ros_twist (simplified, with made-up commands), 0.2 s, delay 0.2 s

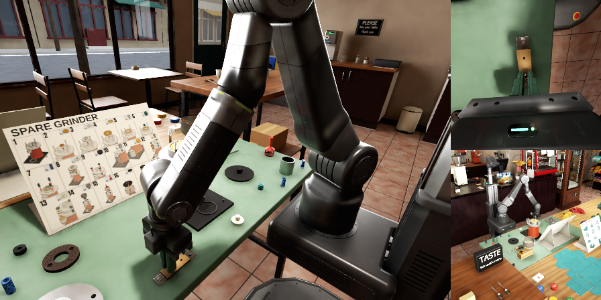R 282 370 27, 0 0 -100, -100 -1 0, 8. Base. Camera -53 606 515, 56 -71 -43, -77 -64 5

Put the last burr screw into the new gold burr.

twist: {linear: {x: -0.032, y: -0.039, z: 0.112}, angular: {x: 0.00, y: 0.00, z: 0.00}}
gripper: {position: 0.000}
cmd_vel: {linear: {x: 0.000, y: 0.000}, angular: {z: 0.00}}
